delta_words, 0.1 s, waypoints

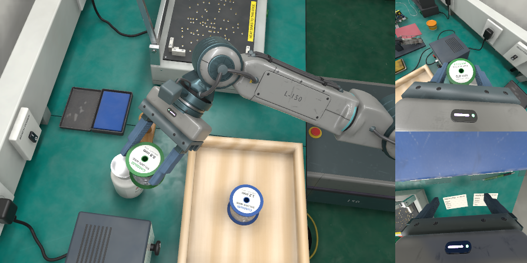R -37 628 1096, 0 100 0, 13 0 99, 110. L -76 635 299, -57 61 -55, -70 0 72, 63. Camera 808, 2 87 49, 100 -3 0

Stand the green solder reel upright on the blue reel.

R away 1 tipaway 0 L right 38 down 7 near 7 ccw 2 close 10
